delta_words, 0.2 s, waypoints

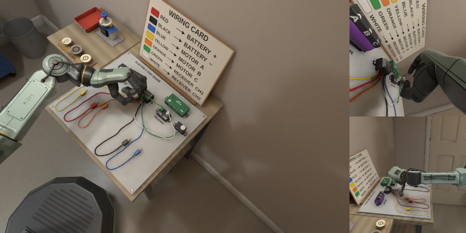R -73 636 370, 61 68 -41, 78 -45 43, 12, tips 22 34 129, 23 78 130, 8 52 89, -14 48 80. Base. Camera 717, 8 90 43, 100 -9 0

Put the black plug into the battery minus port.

R left 26 up 12 near 19 tipaway 12 cw 9 tipleft 2 open 1t500500500i500500500m500500500r500499499 B500500500
